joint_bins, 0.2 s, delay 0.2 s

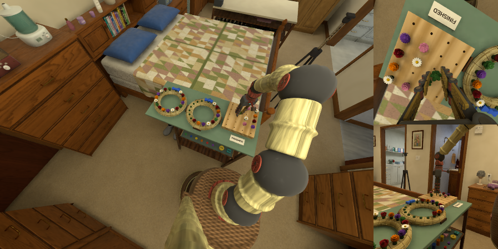R joints 5 26 29 85 0 40 -27, 638 -53 904, 0 0 -100, -37 93 0, 29. Torso joints 246. Base. Camera 40 207 1717, 43 12 -89, 26 -97 0

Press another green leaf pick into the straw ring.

115 121 130 135 128 126 143 45 128 128 128 128
